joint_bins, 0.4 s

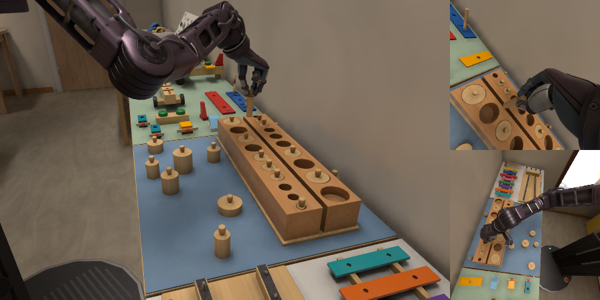R joints 19 40 -16 100 23 -75 35, 518 -302 177, -1 -1 -100, 97 -26 -1, 5, tips 13 30 104, 20 47 105, 5 47 106, -9 35 49, -18 34 44. Torso joints 758. Base. Camera -116 -827 423, 64 62 -45, 70 -72 -1

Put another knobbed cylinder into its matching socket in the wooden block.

177 87 103 55 108 146 119 0 127 129 128 128 128 128 128 128 128 128 128 128 128 128 128 128 128 128 128
